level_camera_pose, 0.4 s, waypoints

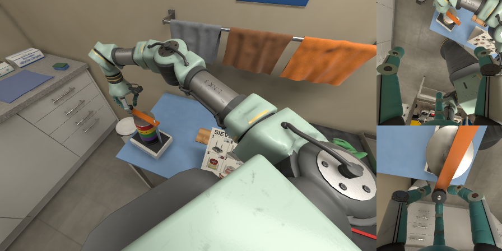R -283 465 473, 1 100 0, -66 1 -75, 38, tips 0 -27 147, 24 14 147, -23 13 147. L -298 -1 270, 0 100 0, 85 0 53, 142, tips 0 82 147, 71 -41 147, -71 -41 147. Base. Head -32 52. Camera 1531, 0 79 61, 100 0 0
R429616368501600500434501425038t500500500i500500500m500500500 L425500317500600500585500553142t500500500i500500500m500500500 B500500500 E500500

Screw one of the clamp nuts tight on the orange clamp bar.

R429616368500600500485500401038
